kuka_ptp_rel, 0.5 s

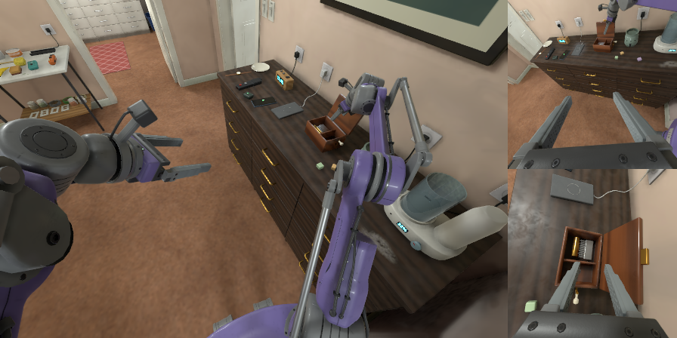R joints 41 43 89 15 58 130, 587 -649 167, 46 -18 -87, 3 -97 23, 47. L joints -10 -27 69 40 52 107, 350 -5 406, 46 -60 -66, -87 -46 -18, 80. Torso joints 313. Camera 28 -27 727, 58 -22 -79, -36 -93 0

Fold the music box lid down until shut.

R: PTP_REL {A1 0.83, A2 2.85, A3 -9.46, A4 -1.98, A5 -11.45, A6 -4.83}
R: GRIP(53.5)
L: PTP_REL {A1 0.06, A2 -0.04, A3 -0.03, A4 0.05, A5 0.03, A6 -0.07}
